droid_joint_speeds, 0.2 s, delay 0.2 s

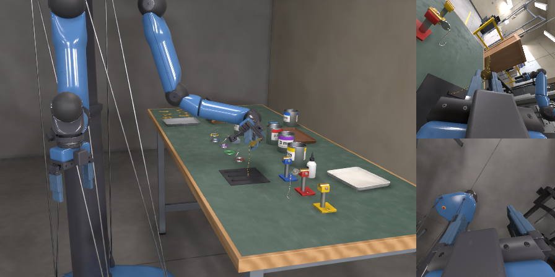R joints 46 0 114 0 -115 -46, 319 -463 982, 0 0 -100, 0 -100 0, 94. L joints 21 9 72 80 -86 -51, 546 160 990, 40 -90 -18, -57 -40 72, 22. Torso joints 804. Base. Camera 1154 -1219 1427, -48 84 -27, 87 50 1

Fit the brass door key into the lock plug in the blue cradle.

[0.00, 0.00, 0.00, 0.00, 0.00, 0.00, 0.00, -0.06, -0.16, -0.14, 0.46, 0.57, 0.44, 1.00, 0.000, 0.000, 0.000, 0.00]
